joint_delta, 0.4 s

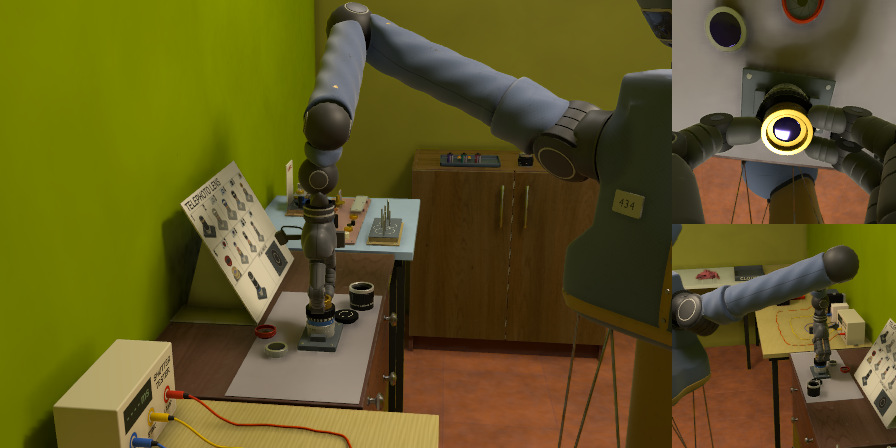R joints -35 119 27 128 -67 11 -84, 559 -454 77, 0 0 -100, -65 -76 0, 36, tips 0 -29 158, 15 29 160, -15 29 160. Torso joints 576. Base. Camera 1377 703 670, -57 -77 -29, -80 60 -1

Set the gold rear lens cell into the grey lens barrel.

R510495510496483513496509t500494502i500506502m500506502 T501 B500500500
